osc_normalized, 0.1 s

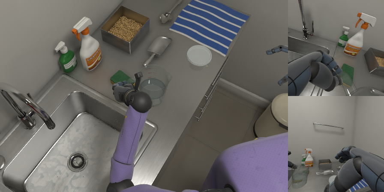R 422 -87 1240, 23 71 -66, 91 8 41, 83, tips 17 -11 104, 26 92 107, 7 92 107. L 579 377 1052, 64 -40 -66, -29 -92 28, 4, tips 16 -28 106, 26 -47 106, 7 -47 106. Camera 1 451 1998, 48 -12 -87, -23 -97 0

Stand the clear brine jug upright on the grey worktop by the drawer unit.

[0.000, -0.003, 0.000, 0.000, 0.000, 0.000, -1.00, 0.000, 0.000, 0.000, 0.000, 0.000, 0.000, 0.000, 0.000, 0.000, 0.042, -0.085, -0.013, 0.002, 0.004, -0.010, 1.00, 0.000, 0.000, 0.000, 0.000, 0.000, 0.000, 0.000, 0.000, 0.000]
